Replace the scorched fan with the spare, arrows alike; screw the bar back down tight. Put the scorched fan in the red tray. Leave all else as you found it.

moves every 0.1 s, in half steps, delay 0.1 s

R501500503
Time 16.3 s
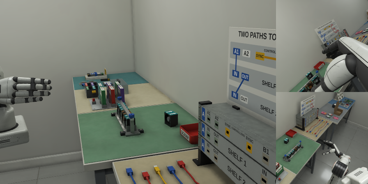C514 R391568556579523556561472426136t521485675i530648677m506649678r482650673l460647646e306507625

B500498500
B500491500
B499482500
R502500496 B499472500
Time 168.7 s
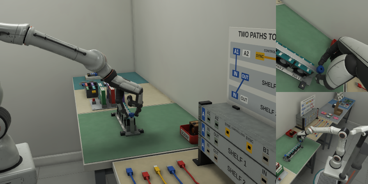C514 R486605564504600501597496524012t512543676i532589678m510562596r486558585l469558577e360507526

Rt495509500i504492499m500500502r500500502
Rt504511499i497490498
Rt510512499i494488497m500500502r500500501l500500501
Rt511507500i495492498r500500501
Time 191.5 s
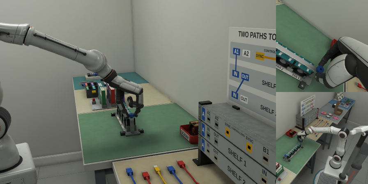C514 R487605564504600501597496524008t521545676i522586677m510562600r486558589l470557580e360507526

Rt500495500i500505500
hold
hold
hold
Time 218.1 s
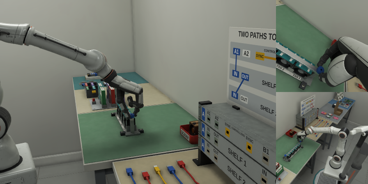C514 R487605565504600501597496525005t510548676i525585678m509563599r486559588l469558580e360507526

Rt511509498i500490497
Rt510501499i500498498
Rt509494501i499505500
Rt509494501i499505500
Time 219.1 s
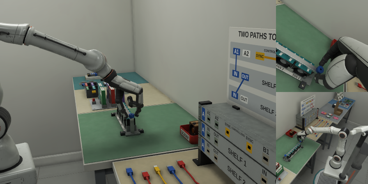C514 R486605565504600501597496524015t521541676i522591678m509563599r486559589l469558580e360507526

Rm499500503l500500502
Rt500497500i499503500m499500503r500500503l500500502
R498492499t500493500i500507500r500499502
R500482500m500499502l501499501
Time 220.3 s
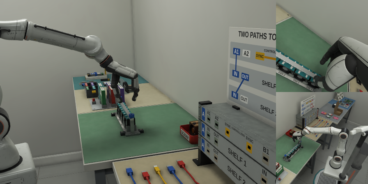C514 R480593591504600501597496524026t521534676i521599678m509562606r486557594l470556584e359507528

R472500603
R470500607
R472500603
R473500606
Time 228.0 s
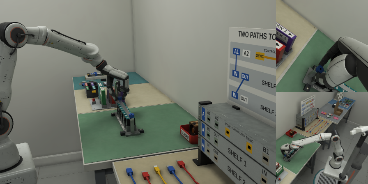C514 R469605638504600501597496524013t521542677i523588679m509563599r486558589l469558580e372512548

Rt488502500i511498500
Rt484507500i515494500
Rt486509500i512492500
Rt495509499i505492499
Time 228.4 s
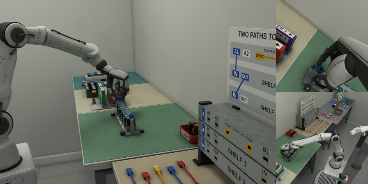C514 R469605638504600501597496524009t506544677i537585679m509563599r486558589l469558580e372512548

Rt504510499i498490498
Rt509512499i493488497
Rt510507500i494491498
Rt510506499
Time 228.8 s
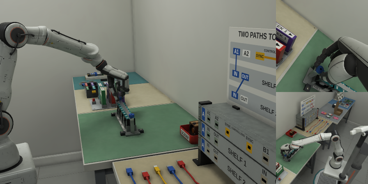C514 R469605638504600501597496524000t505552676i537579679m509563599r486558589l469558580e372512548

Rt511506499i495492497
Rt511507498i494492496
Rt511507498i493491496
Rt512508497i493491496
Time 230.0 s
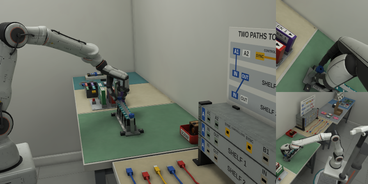C514 R469605638504600501597496524014t521541676i522589679m509563599r486558589l469558580e372512548

Rt485505500i514496500
Rt484508500i514492500
Rt491509499i508492499
Rt500510499i500491498
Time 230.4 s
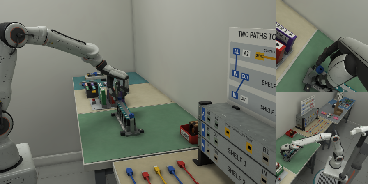C514 R469605638504600501597496524007t503546677i539584679m509563599r486558589l469558580e372512548

Rt508511499i495489497
Rt510511499i494488497
Rt510506500i495491498
Ri495492497
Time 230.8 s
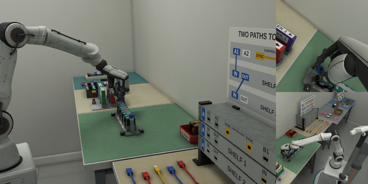C514 R469605638504600501597496524000t506552676i538579679m509563599r486558589l469558580e372512548

Rt511506499i494492497
Rt511506498i493492496
Rt513507497i493492496
Rt512508497i493491496
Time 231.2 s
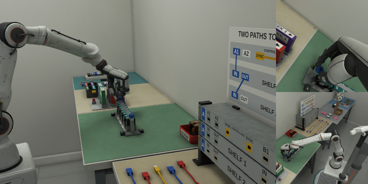C514 R469605638504600501597496524004t510548677i532583679m509563599r486558589l469558580e372512548

Rt512510497i494489496
Rt511511497i496488496
Ri498488496
Rt503498500i498501500
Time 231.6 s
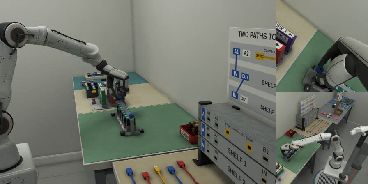C514 R469605638504600501597496524009t519545677i523586679m509563599r486558589l469558580e372512548

Rt501495500i499504500
Rt500495499i501504499
Rt494498499i506502499
Rt487503500i513498500
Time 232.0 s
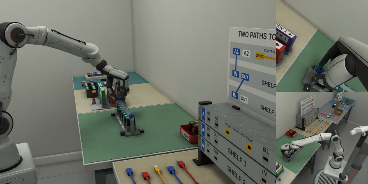C514 R469605638504600501597496524015t520540676i523589678m509563599r486558589l469558580e372512548

Rt483507500i515493500
Rt488509500i511491500
Rt497509499i503491499
Rt505511499i496490498
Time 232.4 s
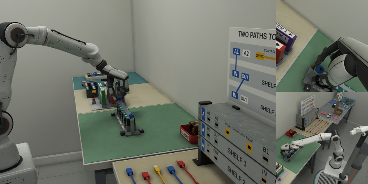C514 R469605638504600501597496524004t503548676i540582679m509563599r486558589l469558580e372512548

Rt510512499i494488497
Rt510507500i495491498
Rt510506500
Rt510505499i494492497
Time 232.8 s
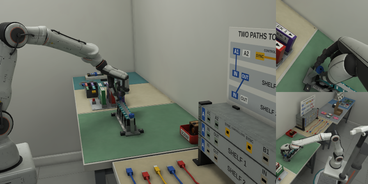C514 R469605638504600501597496524000t506552676i537579679m509563599r486558589l469558580e372512548

Rt511506498i493492496
Rt512506498i493492496
Rt513508497i494491495
Rt513509497i494490496
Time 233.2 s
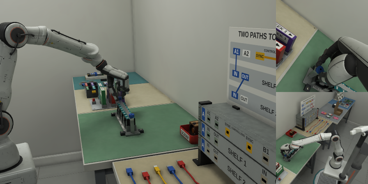C514 R469605638504600501597496524005t511547677i531583679m509563599r486558589l469558580e372512548

Rt512510497i494489496
hold
Rt504499500i497500500
Rt501496500i499503500
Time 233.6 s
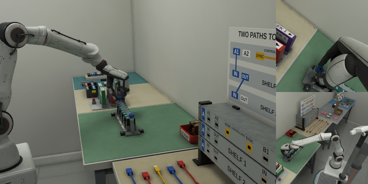C514 R469605638504600501597496524009t521545677i523586679m509563599r486558589l469558580e372512548

Rt501495500i500504500
Rt497497499i504502499
Rt489501500i510499500
Rt484506500i515495500
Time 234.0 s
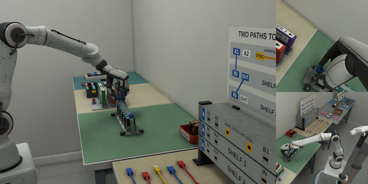C514 R469605638504600501597496524015t519540676i525589679m509563599r486558589l469558580e372512548

Rt485509500i514492500
Rt493509499i507492499
Rt502510499i498490498
Rt509511499i494488497
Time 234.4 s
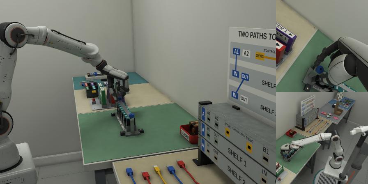C514 R469605638504600501597496524001t503550676i540581678m509563599r486558589l469558580e372512548

Rt509510499i493488497
Rt510506500i495492498
Ri495492497
Rt511506498i494492496
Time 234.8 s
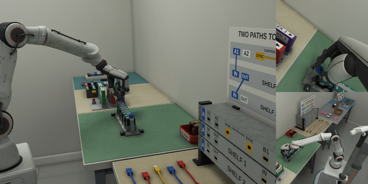C514 R469605638504600501597496524000t506551677i536579679m509563599r486558589l469558580e372512548

Rt512506498i493492496
Rt514507497i493491496
Rt514508497i494490496
Rt512510497i494489496
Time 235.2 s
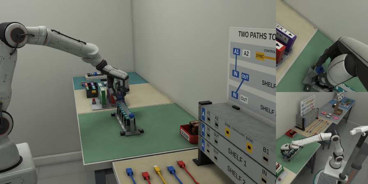C514 R469605638504600501597496524006t514546677i529584679m509563599r486558589l469558580e372512548

Rt510511497
Ri498488496
Rt501497500i498502500
Rt500495500i499505500
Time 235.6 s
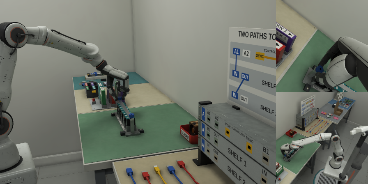C514 R469605638504600501597496524009t521545677i522586679m509563599r486558589l469558580e372512548

Rt498495500i502504500
Rt492498500i508501500
Rt486504500i514497500
Rt484508500i515492500
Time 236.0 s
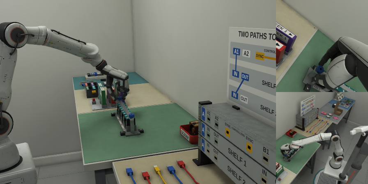C514 R469605638504600501597496524015t515540677i528589679m509563599r486558589l469558580e372512548

Rt489509499i509491499
Rt498509499i501491498
Rt506511499i495489497
Rt510512499i494488497
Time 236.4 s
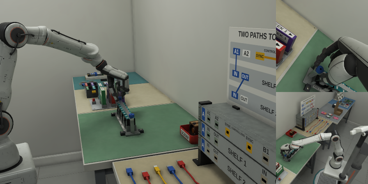C514 R469605638504600501597496524000t504551676i539579678m509563599r486558589l469558580e372512548

Rt510506500i495491498
Rt511506499i495492497
Rt511506499i494492497
Rt511506498i493492496
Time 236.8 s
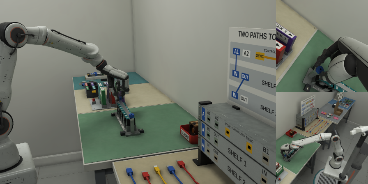C514 R469605638504600501597496524000t508550677i536580679m509563599r486558589l469558580e372512548

Rt512507498i493491496
Rt512508497i493491496
Rt512510497i495489496
Rt511511496i496489496
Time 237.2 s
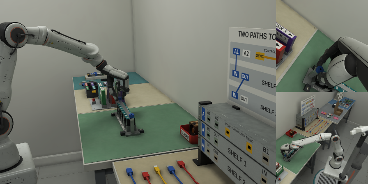C514 R469605638504600501597496524007t515546677i527585679m509563599r486558589l469558580e372512548

Ri497488496
Rt503498500i497501500
Rt501495500i499504500
Ri500504500
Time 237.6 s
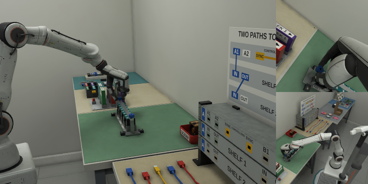C514 R469605638504600501597496524011t520543677i522587679m509563599r486558589l469558580e372512548

Rt495498500i505502500
Rt488502500i511499500
Rt484506500i515494500
Rt486509500i513492500
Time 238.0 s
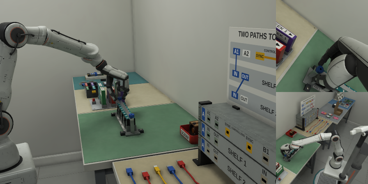C514 R469605638504600501597496524013t512541677i531589679m509563599r486558589l469558580e372512548

Rt495509500i506491499
Rt504511499i498490498
Rt509512498i493488496
Rt511507499i494491497
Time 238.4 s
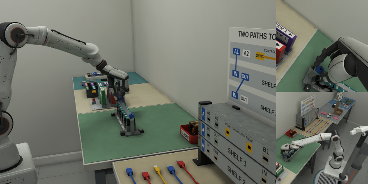C514 R469605638504600501597496524000t505553676i539578679m509563599r486558589l469558580e372512548

Ri495492497
Rt510505499i495492497
Rt511506499i494492497
Rt512507498i493492496
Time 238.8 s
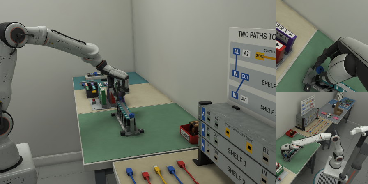C514 R469605638504600501597496524000t508550676i535581679m509563599r486558589l469558580e372512548

Rt512508497i493491496
Rt512509497i493490496
Rt512510497i495489496
Ri496488496
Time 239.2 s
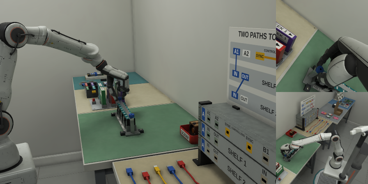C514 R469605638504600501597496524008t516545677i526585679m509563599r486558589l469558580e372512548

Rt504499499i497500499
Rt502497499i499503499
Rt501495500i500504500
Rt498497500i503503500
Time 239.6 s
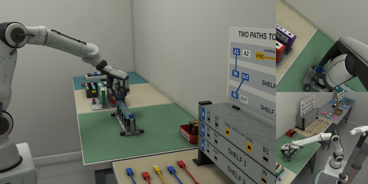C514 R469605638504600501597496524012t521542676i522588678m509563599r486558589l469558580e372512548

Rt491500500i509500500
Rt485505500i514495500
Rt484508500i514492500
Rt491509500i508492500
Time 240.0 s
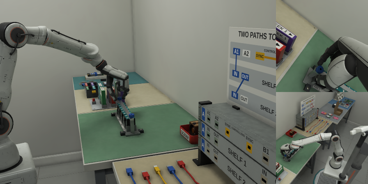C514 R469605638504600501597496524011t508543677i535587679m509563599r486558589l469558580e372512548

Rt500510500i500491499
Rt508511499i495489497
Rt510511498i494488496
Rt510506499i495491497
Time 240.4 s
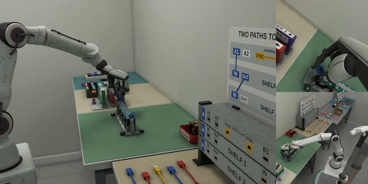C514 R469605638504600501597496524000t505553676i538579679m509563599r486558589l469558580e372512548

Rt510505499i495492497
Rt511505499i494492497
Rt512506498i493492496
Rt513507498i493492496
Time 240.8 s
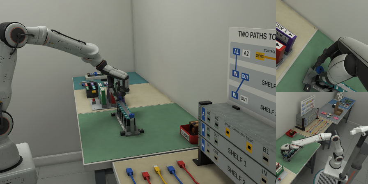C514 R469605638504600501597496524002t508549676i534581679m509563599r486558589l469558580e372512548

Rt513508497i493491496
Rt512510497i494489496
Rt511511496i496488496
Ri498488496
